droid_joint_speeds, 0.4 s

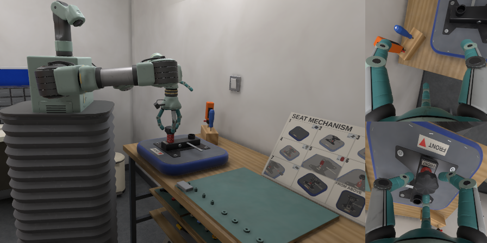R joints 97 9 -97 95 -115 101 134, 464 27 161, 0 -1 -100, -18 98 -1, 58, tips 0 -37 147, 32 19 146, -32 18 147. L joints 62 61 -38 113 -132 103 -108, 535 306 266, 50 -31 -81, -51 -86 1, 142, tips 0 82 147, 71 -41 147, -71 -41 147. Torso joints 415. Base. Camera 338 -1137 479, 15 96 -24, 99 -15 3

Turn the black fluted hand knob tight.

[0.12, -0.02, -0.17, 0.01, 0.20, -0.21, -1.87, 0.59, 0.000, 0.000, 0.000, 0.000, 0.000, 0.000, 0.000, 0.000, 0.000, 0.00, 0.00, 0.00, 0.00, 0.00, 0.00, 0.00, 0.00, 0.000, 0.000, 0.000, 0.000, 0.000, 0.000, 0.000, 0.000, 0.000, 0.000, 0.000, 0.000, 0.000]
